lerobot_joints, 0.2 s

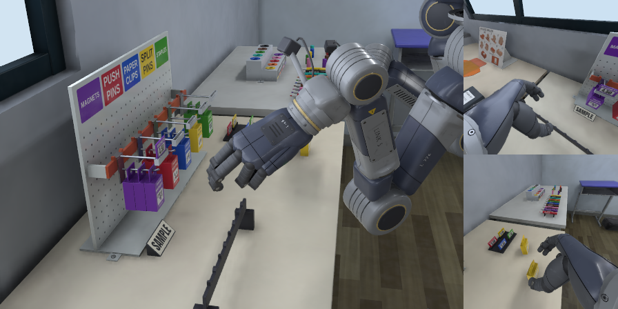R joints 25 -10 -49 133 -57 -100 102, 370 -245 933, 60 -1 -80, -3 -100 -1, 59, tips 15 10 125, 23 84 125, 6 84 125, -9 40 66, -21 39 59. L joints 12 33 29 124 6 -108 25, 452 370 1033, 45 -35 -82, -62 -79 0, 59, tips 15 -10 124, 24 -84 125, 6 -84 126, -10 -40 66, -22 -39 59. Torso joints 569. Base. Camera 283 1089 1388, 22 -89 -40, -97 -22 -3
{"right_j1.pos": 25.3, "right_j2.pos": -9.8, "right_j3.pos": -49.1, "right_j4.pos": 133.2, "right_j5.pos": -56.6, "right_j6.pos": -100.2, "right_j7.pos": 102.4, "right_grip.pos": 61, "right_thumb_x.pos": 15.1, "right_thumb_y.pos": 9.6, "right_thumb_z.pos": 124.6, "right_index_x.pos": 23.4, "right_index_y.pos": 83.6, "right_index_z.pos": 125.4, "right_middle_x.pos": 6.3, "right_middle_y.pos": 83.7, "right_middle_z.pos": 125.1, "right_ring_x.pos": -9.5, "right_ring_y.pos": 40.3, "right_ring_z.pos": 65.8, "right_little_x.pos": -21.1, "right_little_y.pos": 39.2, "right_little_z.pos": 59.2, "left_j1.pos": 12.0, "left_j2.pos": 32.8, "left_j3.pos": 29.0, "left_j4.pos": 123.6, "left_j5.pos": 6.4, "left_j6.pos": -108.2, "left_j7.pos": 24.9, "left_grip.pos": 62, "left_thumb_x.pos": 15.3, "left_thumb_y.pos": -9.6, "left_thumb_z.pos": 124.2, "left_index_x.pos": 24.0, "left_index_y.pos": -83.7, "left_index_z.pos": 125.4, "left_middle_x.pos": 6.4, "left_middle_y.pos": -83.7, "left_middle_z.pos": 125.7, "left_ring_x.pos": -9.6, "left_ring_y.pos": -39.8, "left_ring_z.pos": 66.0, "left_little_x.pos": -21.5, "left_little_y.pos": -39.1, "left_little_z.pos": 59.1, "t1.pos": 569.1, "forward.pos": 0.0, "left.pos": 0.0, "turn_left.pos": 0.0}

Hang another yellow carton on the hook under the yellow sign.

{"right_j1.pos": 25.4, "right_j2.pos": -19.2, "right_j3.pos": -45.7, "right_j4.pos": 135.1, "right_j5.pos": -59.6, "right_j6.pos": -92.0, "right_j7.pos": 102.3, "right_grip.pos": 62, "right_thumb_x.pos": 15.3, "right_thumb_y.pos": 9.0, "right_thumb_z.pos": 124.5, "right_index_x.pos": 23.4, "right_index_y.pos": 83.7, "right_index_z.pos": 125.4, "right_middle_x.pos": 6.3, "right_middle_y.pos": 83.9, "right_middle_z.pos": 125.1, "right_ring_x.pos": -9.5, "right_ring_y.pos": 40.3, "right_ring_z.pos": 65.8, "right_little_x.pos": -20.9, "right_little_y.pos": 39.3, "right_little_z.pos": 59.2, "left_j1.pos": 11.9, "left_j2.pos": 32.8, "left_j3.pos": 29.0, "left_j4.pos": 123.5, "left_j5.pos": 6.3, "left_j6.pos": -108.0, "left_j7.pos": 25.0, "left_grip.pos": 61, "left_thumb_x.pos": 15.4, "left_thumb_y.pos": -9.3, "left_thumb_z.pos": 124.3, "left_index_x.pos": 24.0, "left_index_y.pos": -83.1, "left_index_z.pos": 125.4, "left_middle_x.pos": 6.4, "left_middle_y.pos": -83.9, "left_middle_z.pos": 125.7, "left_ring_x.pos": -9.6, "left_ring_y.pos": -39.9, "left_ring_z.pos": 65.8, "left_little_x.pos": -21.4, "left_little_y.pos": -39.1, "left_little_z.pos": 59.1, "t1.pos": 569.4, "forward.pos": 0.0, "left.pos": 0.1, "turn_left.pos": 0.0}
